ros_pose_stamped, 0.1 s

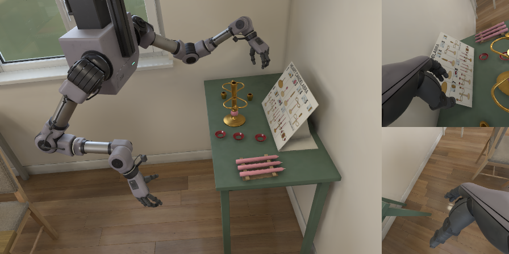R 245 -295 70, 36 55 -75, 26 -83 -49, 96, tips 15 -12 123, 26 105 124, 5 106 125, -16 106 122, -40 102 103. L 610 442 284, 7 5 -100, -78 62 -3, 51, tips 15 -14 124, 23 -80 125, 5 -80 125, -11 -40 66, -27 -38 59. Base. Camera 671 -1020 1033, -25 74 -62, 97 24 -10
right_pose: {position: {x: 0.2448, y: -0.2945, z: 0.0702}, orientation: {x: -0.933, y: -0.075, z: -0.216, w: 0.278}}
right_gripper: {position: 0.0960}
right_thumb: {thumb_x: 0.0150, thumb_y: -0.0121, thumb_z: 0.1231}
right_index: {index_x: 0.0259, index_y: 0.1054, index_z: 0.1244}
right_middle: {middle_x: 0.0050, middle_y: 0.1064, middle_z: 0.1253}
right_ring: {ring_x: -0.0161, ring_y: 0.1062, ring_z: 0.1217}
right_little: {little_x: -0.0397, little_y: 0.1020, little_z: 0.1032}
left_pose: {position: {x: 0.6102, y: 0.4416, z: 0.2844}, orientation: {x: -0.436, y: 0.899, z: 0.007, w: 0.044}}
left_gripper: {position: 0.0513}
left_thumb: {thumb_x: 0.0152, thumb_y: -0.0136, thumb_z: 0.1241}
left_index: {index_x: 0.0235, index_y: -0.0799, index_z: 0.1253}
left_middle: {middle_x: 0.0050, middle_y: -0.0798, middle_z: 0.1253}
left_ring: {ring_x: -0.0113, ring_y: -0.0402, ring_z: 0.0659}
left_little: {little_x: -0.0271, little_y: -0.0380, little_z: 0.0593}
base: {forward: 0.0000, left: 0.0000, turn_left: 0.000}

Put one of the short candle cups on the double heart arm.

right_pose: {position: {x: 0.2420, y: -0.2968, z: 0.0701}, orientation: {x: -0.934, y: -0.075, z: -0.215, w: 0.277}}
right_thumb: {thumb_x: 0.0150, thumb_y: -0.0120, thumb_z: 0.1231}
right_ring: {ring_x: -0.0161, ring_y: 0.1062, ring_z: 0.1218}
left_pose: {position: {x: 0.6078, y: 0.4393, z: 0.2823}, orientation: {x: -0.436, y: 0.899, z: 0.006, w: 0.043}}
left_gripper: {position: 0.0511}
left_thumb: {thumb_x: 0.0150, thumb_y: -0.0131, thumb_z: 0.1243}
left_index: {index_x: 0.0239, index_y: -0.0800, index_z: 0.1253}
left_middle: {middle_x: 0.0050, middle_y: -0.0798, middle_z: 0.1252}
left_ring: {ring_x: -0.0116, ring_y: -0.0406, ring_z: 0.0656}
left_little: {little_x: -0.0274, little_y: -0.0380, little_z: 0.0593}
base: {forward: 0.0215, left: 0.0177, turn_left: 0.000}
